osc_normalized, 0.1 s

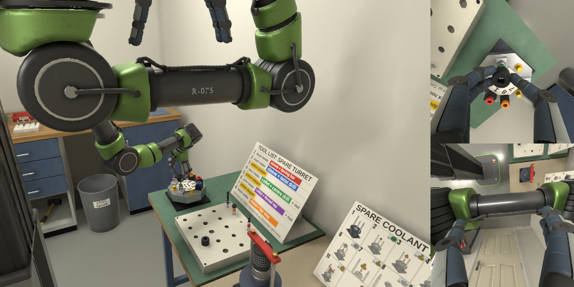R 258 -222 1616, 0 0 -100, 100 0 0, 126, tips 0 -75 146, 12 74 147, -12 74 147. L 468 458 960, -1 -1 -100, -58 82 0, 23, tips 0 21 145, 12 -19 147, -12 -20 146. Base. Camera 85 -691 1639, 41 82 -39, 90 -44 0

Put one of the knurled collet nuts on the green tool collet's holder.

[0.000, 0.000, 0.000, 0.000, 0.000, 0.000, -1.00, 0.000, 0.000, 0.000, 0.000, 0.000, 0.000, 0.000, 0.000, 0.000, -0.003, -0.005, -0.040, 0.000, 0.000, 0.000, 0.87, 0.000, 0.000, 0.000, 0.000, 0.000, 0.000, 0.000, 0.000, 0.000, 0.000, 0.000, 0.000]
